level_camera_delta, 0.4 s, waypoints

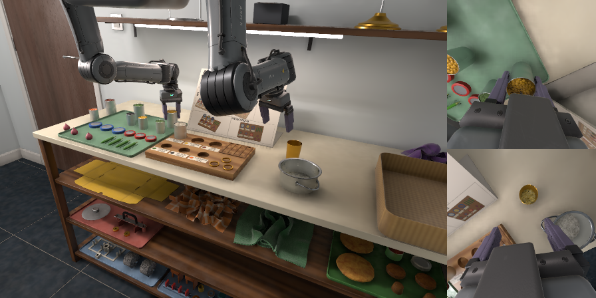R 201 330 910, 25 94 23, 66 0 -75, 94. L -232 432 1245, 0 100 0, 92 0 38, 51. Base. Camera 1289, 1 43 90, 100 -3 0

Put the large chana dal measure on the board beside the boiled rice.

R500500500 L501483497500500500490
